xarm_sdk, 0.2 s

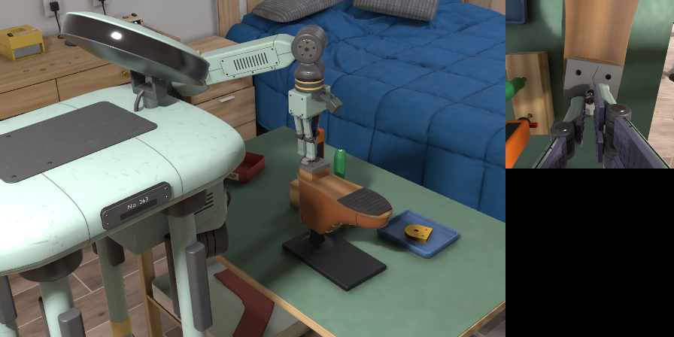R 572 5 260, 0 -1 -100, -100 -1 0, 7. Base. Camera -456 -922 951, 60 65 -47, 72 -69 -4
arm.set_servo_cartesian([572.1, 5.2, 260.3, 180.0, -0.4, -89.7])
arm.set_gripper_position(52)
base.move(0.0, 0.0, 0.0)

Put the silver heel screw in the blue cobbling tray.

arm.set_servo_cartesian([582.2, -2.6, 283.3, 180.0, -0.4, -89.8])
arm.set_gripper_position(0)
base.move(-0.1, -0.1, 0.0)
